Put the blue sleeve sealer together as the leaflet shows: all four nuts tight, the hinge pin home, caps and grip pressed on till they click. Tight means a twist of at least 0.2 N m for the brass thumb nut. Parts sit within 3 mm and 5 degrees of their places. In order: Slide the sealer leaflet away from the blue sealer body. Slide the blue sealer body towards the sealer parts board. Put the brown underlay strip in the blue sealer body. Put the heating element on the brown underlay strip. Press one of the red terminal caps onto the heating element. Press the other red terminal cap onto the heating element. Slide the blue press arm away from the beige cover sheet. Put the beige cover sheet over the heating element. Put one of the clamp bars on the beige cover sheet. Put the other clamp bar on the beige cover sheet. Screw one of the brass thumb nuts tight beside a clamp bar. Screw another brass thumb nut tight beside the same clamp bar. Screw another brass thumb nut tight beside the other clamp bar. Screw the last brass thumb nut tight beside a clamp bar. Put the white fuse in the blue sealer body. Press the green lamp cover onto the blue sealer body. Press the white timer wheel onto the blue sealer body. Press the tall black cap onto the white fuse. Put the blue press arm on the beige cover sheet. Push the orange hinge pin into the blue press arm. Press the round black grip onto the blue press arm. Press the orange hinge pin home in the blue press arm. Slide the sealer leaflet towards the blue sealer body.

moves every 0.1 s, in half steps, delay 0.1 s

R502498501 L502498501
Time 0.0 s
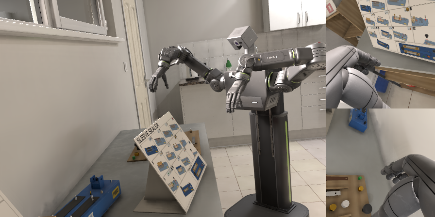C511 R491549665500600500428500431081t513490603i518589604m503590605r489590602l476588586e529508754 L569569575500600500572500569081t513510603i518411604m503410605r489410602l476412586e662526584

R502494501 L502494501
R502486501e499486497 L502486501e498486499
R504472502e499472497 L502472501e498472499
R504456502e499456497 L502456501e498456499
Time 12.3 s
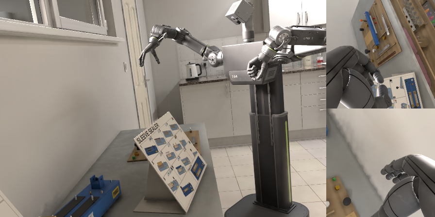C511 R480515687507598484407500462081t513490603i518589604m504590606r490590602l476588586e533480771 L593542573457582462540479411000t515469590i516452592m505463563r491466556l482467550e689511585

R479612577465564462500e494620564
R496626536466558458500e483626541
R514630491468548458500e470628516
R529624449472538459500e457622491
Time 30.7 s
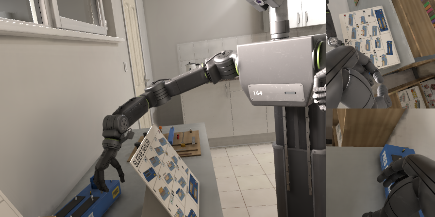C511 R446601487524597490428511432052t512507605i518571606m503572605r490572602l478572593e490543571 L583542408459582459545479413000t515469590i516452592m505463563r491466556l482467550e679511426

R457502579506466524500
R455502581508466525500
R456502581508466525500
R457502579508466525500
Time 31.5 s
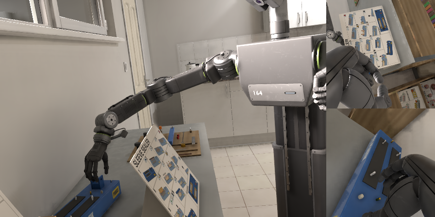C511 R429602515497600502459501409052t512507605i518571606m503572605r490572602l478572593e492541584 L583542408459582459545479413000t515469590i516452592m505463563r491466556l482467550e679511426

R473502551506478516500
R481500538505484512500
R490500522
hold
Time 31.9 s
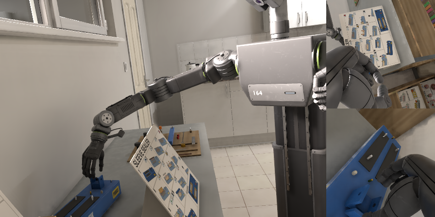C511 R424603523487599504471500404052t512507605i518571606m503572605r490572602l478572593e493541586 L583542408460582459545479413000t515469590i516452592m505463563r491466556l482467550e679511426

hold
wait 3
R504498499
hold
hold
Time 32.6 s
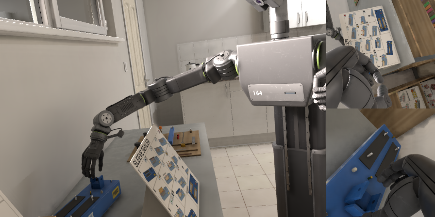C511 R424603524487599504472500404052t512507605i518571606m503572605r490572602l478572593e493541586 L583542408460582459545479413000t515469590i516452592m505463563r491466556l482467550e679511426

R502498501
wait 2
R502508501
R502522501
R502538501
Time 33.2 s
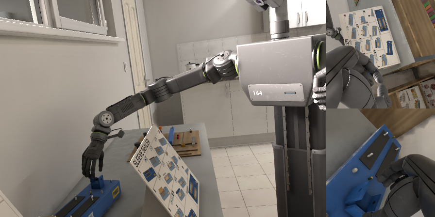C511 R424604523487599504472500404052t512507605i518571606m503572605r490572602l478572593e493541586 L583542408460582459545479413000t515469590i516452592m505463563r491466556l482467550e679511426

R504548501e499518481
R503548503
R504538501
R501524502
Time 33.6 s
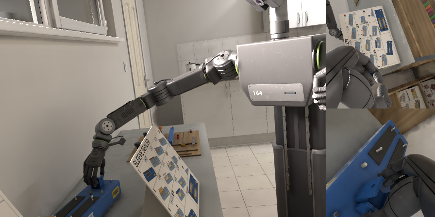C511 R424612523487599504472500404052t512507605i518571606m503572605r490572602l478572593e493544584 L583542408460582459545479413000t515469590i516452592m505463563r491466556l482467550e679511426

R502510501
hold
Rt500502500i500498500m500497500r500497500l499501499
Rt500508500i500492500m500492500r500492500l499496499
Rt500511500i500489500m500488500r500488500l499493499
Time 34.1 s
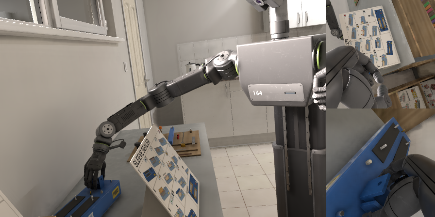C511 R424614523487599504472500404051t512507605i518571606m503571605r490572602l478571593e493546583 L583542408460582459545479413000t515469590i516452592m505463563r491466556l482467550e679511426

Rt500511500i500488500m500488500r500488500
Rt501500500i500498500m500498500r500494500l500495499
Rt501514497i500495499m500499499r500497499
Rt503530491i500489497m500496498r500495499
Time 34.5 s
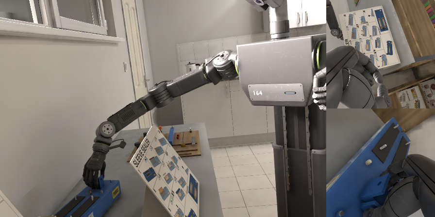C511 R424614523487599504472500404036t512513605i518561606m503561606r489562603l477564592e493546583 L583542408460582459545479413000t515469590i516452592m505463563r491466556l482467550e679511426

Rt504540485i499483495m500492497r500494498
Rt504537485i499483494
Rt504539484i499478493m500487496r501493498l500495500
hold
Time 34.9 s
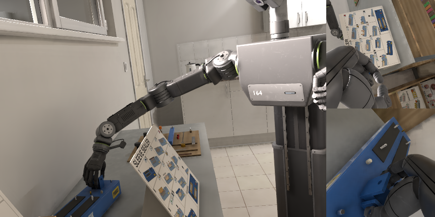C511 R424614524487599504472500404033t513516604i517562605m503562605r488562602l477562592e493546583 L583542408460582459545479413000t515469590i516452592m505463563r491466556l482467550e679511426

hold
Rm501487496
hold
hold
Rt503538485i500479494r502495499 B494496500
